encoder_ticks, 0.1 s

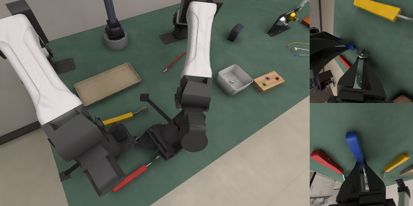R joints 13 44 67 70 63 -91, 491 -161 867, -11 44 -89, -97 -24 1, 15. L joints 29 54 62 33 56 51, 486 -81 872, 10 -70 -71, -16 69 -70, 15. Camera 638 -135 1390, -44 26 -86, 42 91 6
2197,2551,2809,2841,2765,1014,15,2381,2668,2750,2422,2684,2624,15

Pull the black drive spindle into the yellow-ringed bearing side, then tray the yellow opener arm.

2197,2551,2809,2841,2764,1015,5,2374,2676,2732,2421,2692,2622,5
